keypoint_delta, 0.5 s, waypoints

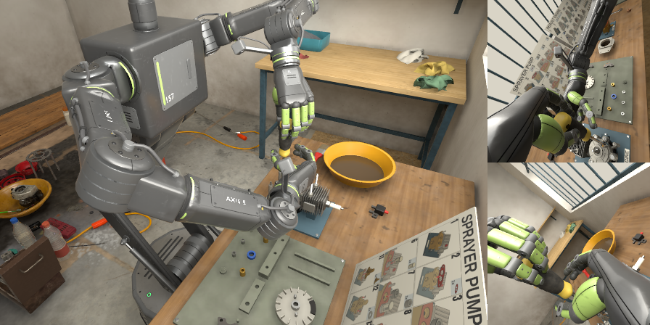R 96 436 623, -29 3 96, 95 9 29, 45, tips 15 17 124, 23 77 126, 7 76 125, -10 40 66, -21 39 60. L 86 372 625, 0 100 1, -20 -1 98, 20, tips 17 -32 123, 22 -67 125, 4 -68 125, -13 -58 121, -28 -64 109. Base. Camera 1476, -1 60 80, 100 2 0

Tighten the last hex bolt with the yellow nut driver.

R500489500497500498505501500t500500500i499500500m500500501r500500500l501501500 L501488500499499485499499516t504465484i498522491m500518492r500500500l500500500 B500500500
